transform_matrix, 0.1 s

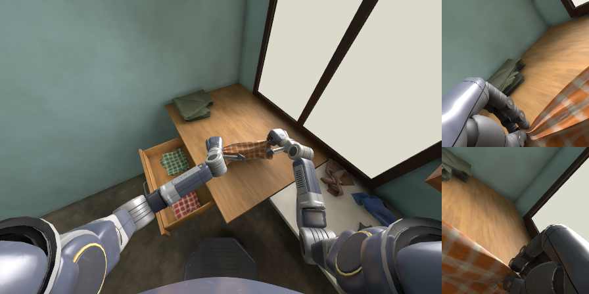R 623 -262 898, 40 7 -91, 90 15 41, 0, tips 16 40 124, 20 53 126, 2 48 125, -13 47 122, -28 49 109. L 576 17 897, 40 3 -92, -91 -7 -40, 0, tips 15 -41 123, 25 -51 125, 6 -52 124, -10 -43 56, -22 -41 51. Base. Head 0 52. Camera 109 -1 1507, 61 0 -79, 0 -100 0
right matrix: -0.167 0.901 0.400 0.623 0.986 0.153 0.066 -0.262 -0.002 0.405 -0.914 0.898; gripper: 0.000; thumb: 0.016 0.040 0.124; index: 0.020 0.053 0.126; middle: 0.002 0.048 0.125; ring: -0.013 0.047 0.122; little: -0.028 0.049 0.109
left matrix: 0.075 -0.914 0.400 0.576 -0.997 -0.068 0.030 0.017 0.000 -0.401 -0.916 0.897; gripper: 0.000; thumb: 0.015 -0.041 0.123; index: 0.025 -0.051 0.125; middle: 0.006 -0.052 0.124; ring: -0.010 -0.043 0.056; little: -0.022 -0.041 0.051
base: 0.000 0.000 0.000
head: 0.001 0.906

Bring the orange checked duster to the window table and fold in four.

right matrix: -0.167 0.863 0.477 0.640 0.986 0.145 0.082 -0.259 0.001 0.484 -0.875 0.906; thumb: 0.020 0.077 0.103; index: 0.019 0.031 0.116; middle: 0.005 0.038 0.119
left matrix: 0.066 -0.872 0.485 0.593 -0.998 -0.056 0.035 0.020 -0.003 -0.486 -0.874 0.904; thumb: 0.020 -0.073 0.105; index: 0.019 -0.033 0.116; middle: 0.005 -0.036 0.115; little: -0.022 -0.041 0.052
